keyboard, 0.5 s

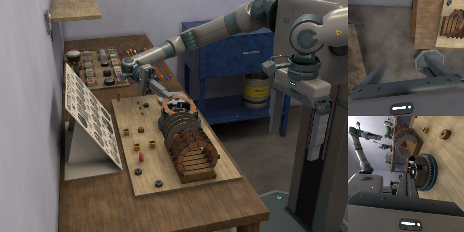R -35 635 1380, 67 26 -69, -18 97 18, 3. L 275 472 767, 0 100 0, -41 0 91, 128. Base. Camera 1552, -1 46 89, 100 2 0

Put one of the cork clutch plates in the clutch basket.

R> f16 s1 x2
